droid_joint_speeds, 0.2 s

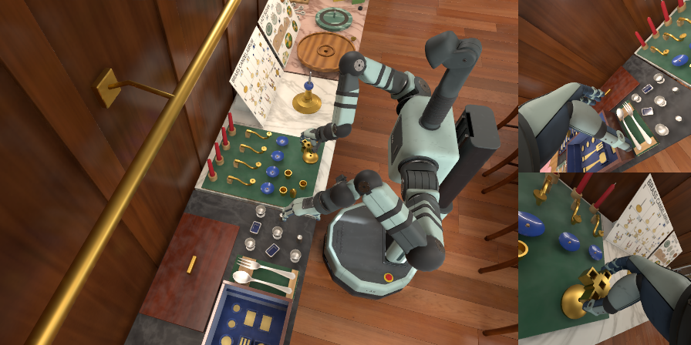R joints 124 -6 47 119 70 4 66, 433 -102 108, 0 0 -100, 75 -66 0, 61, tips 13 4 105, 20 78 106, 6 78 105, -8 34 49. L joints 170 70 47 115 83 -11 -50, 423 370 355, 0 0 -100, -100 -1 0, 81, tips 13 10 103, 18 -89 104, 3 -89 105, -11 -90 102. Torso joints 718. Base. Camera 437 887 1344, 12 -55 -83, -98 -19 -2

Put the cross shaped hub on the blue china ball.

[0.50, 0.28, -0.38, -0.17, -0.07, -1.12, 0.57, 0.42, 0.000, 0.000, 0.000, 0.000, 0.000, 0.000, 0.000, 0.000, 0.000, 0.000, 0.005, -0.008, 0.01, 0.00, 0.00, -0.01, 0.01, -0.01, -0.01, 0.00, 0.000, 0.000, 0.000, 0.000, 0.000, 0.000, 0.000, 0.000, 0.000, 0.000, 0.000, 0.000, -0.003, 0.000, 0.000, 0.00]
